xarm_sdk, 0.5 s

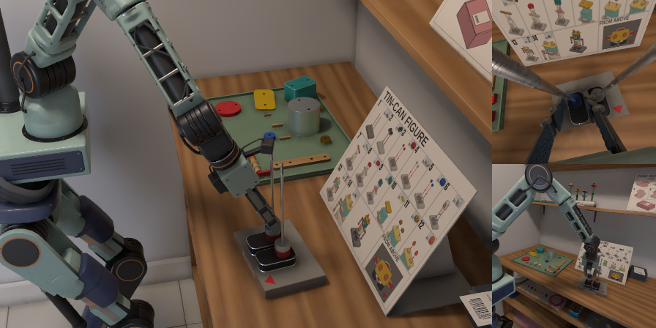R 459 -359 99, 45 6 -89, 14 -99 0, 41. Base. Camera 222 -1551 1012, 14 83 -54, 98 -18 -4
arm.set_servo_cartesian([459.5, -359.2, 99.4, 179.9, -27.3, 8.1])
arm.set_gripper_position(255)
base.move(0.0, 0.0, 0.0)

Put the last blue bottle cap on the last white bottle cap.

arm.set_servo_cartesian([444.9, -360.3, 127.6, 179.9, -27.3, 8.8])
base.move(-0.1, 0.1, 0.0)
